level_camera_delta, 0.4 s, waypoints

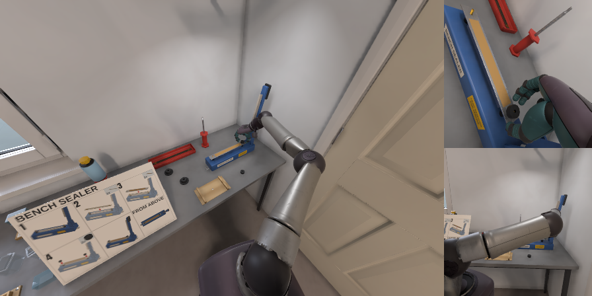R 136 623 757, 8 98 16, -92 1 38, 39, tips 15 20 124, 23 74 125, 7 74 126, -10 40 66, -21 39 59. Base. Camera 1460, 0 67 74, 100 0 0

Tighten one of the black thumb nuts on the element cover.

R500502499500460501501t500500500i500500500r500500499l500500500 B500500500
